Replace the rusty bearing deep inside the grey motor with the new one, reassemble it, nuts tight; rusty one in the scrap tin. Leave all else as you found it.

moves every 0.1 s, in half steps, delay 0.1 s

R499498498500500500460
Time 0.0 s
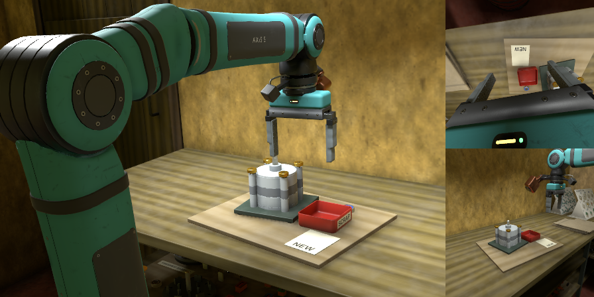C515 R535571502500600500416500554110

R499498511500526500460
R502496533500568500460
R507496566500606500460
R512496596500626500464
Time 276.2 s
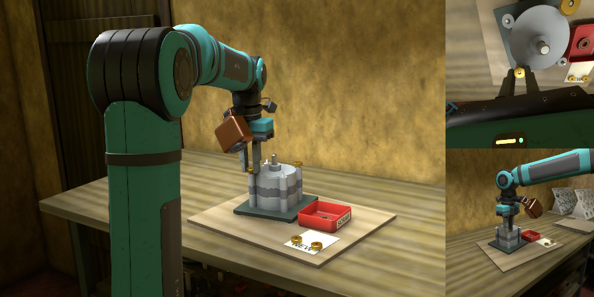C515 R512594556500600500578500438020

R500498497500646500500
R500498497500650500500
R502498496500650500500
R502498496500650500500
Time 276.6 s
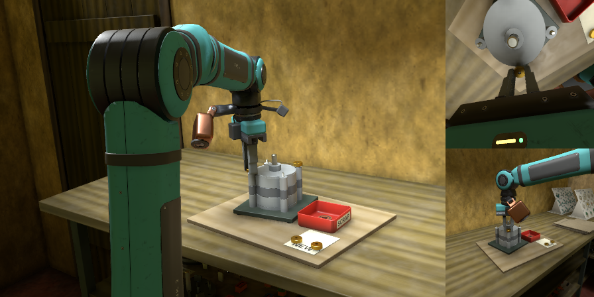C515 R512594556500600500510500401020

R502498496500652500500
R500498494500652500500
R500498494500652500500
R500498494500652500500
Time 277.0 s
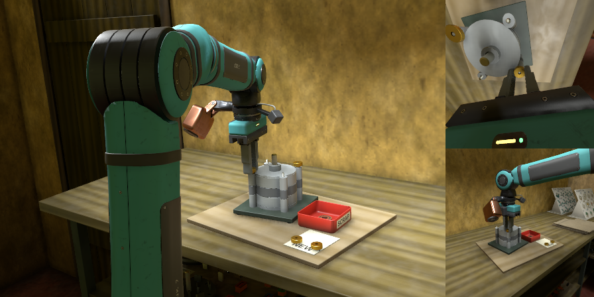C515 R512594557500600500433500426020

R500498494500652500500
R500498494500652500500
R499498493500652500500
R499498493500652500500
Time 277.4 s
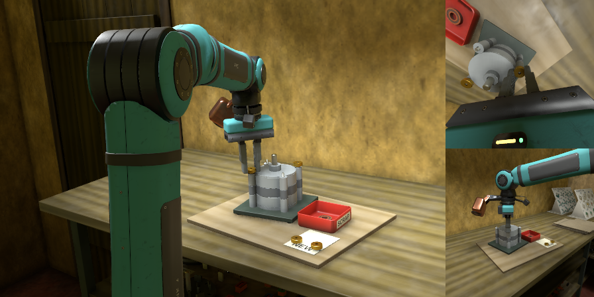C515 R512594557500600500401500490020

R499498493500652500500
R499498493498652501500
R499498493498652501500
R498498494498652501500
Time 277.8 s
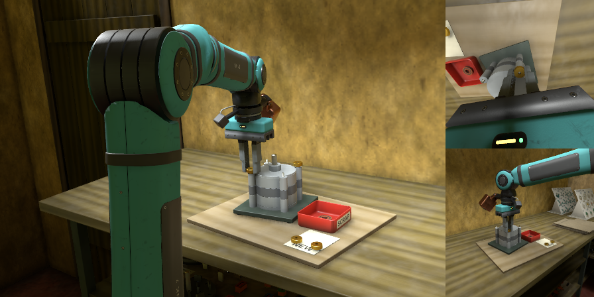C515 R512594557500600501433500574020

R498498494498650501500
R498498494498650501500
R498498494501652502500
R498498494501652502500
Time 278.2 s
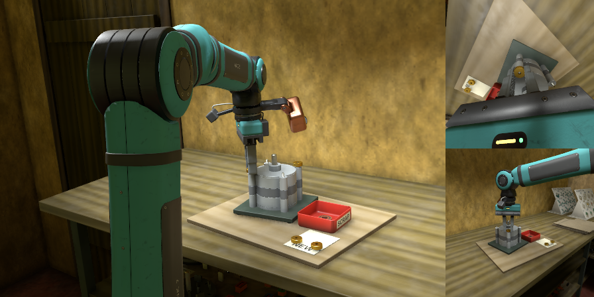C515 R512594556501600500500500600020

R496498495501652502500
R497498497500652503500
R497498497498652501500
R497498497500652503500
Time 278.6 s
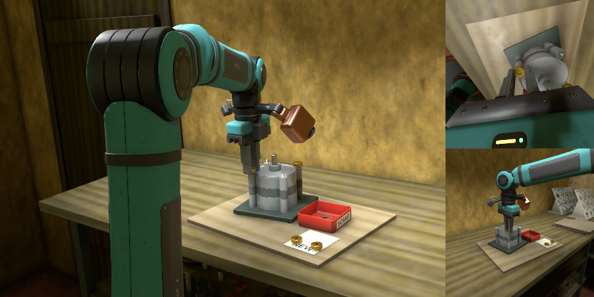C515 R512594556501600501574499567020

R497498497500644503500
R497498497500606503500
hold
hold
